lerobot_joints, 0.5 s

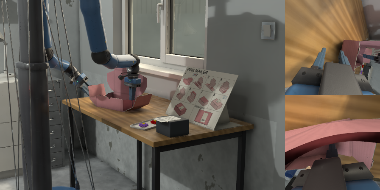R joints -12 8 78 3 -86 10, 474 -117 834, 0 6 -100, 4 -100 -6, 0. L joints 29 0 76 47 -73 -31, 466 255 829, 44 -55 -71, 4 -78 63, 45. Torso joints 803. Base. Camera -1270 -1868 1312, 71 68 -18, 69 -72 0
{"right_j1.pos": -12.3, "right_j2.pos": 8.4, "right_j3.pos": 77.9, "right_j4.pos": 3.1, "right_j5.pos": -85.5, "right_j6.pos": 9.7, "right_grip.pos": 0, "left_j1.pos": 29.3, "left_j2.pos": -0.5, "left_j3.pos": 75.7, "left_j4.pos": 46.6, "left_j5.pos": -73.3, "left_j6.pos": -30.9, "left_grip.pos": 48, "t1.pos": 802.9, "forward.pos": 0.0, "left.pos": 0.0, "turn_left.pos": 0.0}

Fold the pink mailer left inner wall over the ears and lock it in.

{"right_j1.pos": -12.3, "right_j2.pos": 8.7, "right_j3.pos": 76.6, "right_j4.pos": 3.2, "right_j5.pos": -84.6, "right_j6.pos": 9.6, "right_grip.pos": 0, "left_j1.pos": 28.9, "left_j2.pos": -0.1, "left_j3.pos": 75.0, "left_j4.pos": 46.4, "left_j5.pos": -72.8, "left_j6.pos": -30.7, "left_grip.pos": 48, "t1.pos": 802.4, "forward.pos": 0.1, "left.pos": 0.0, "turn_left.pos": 0.0}
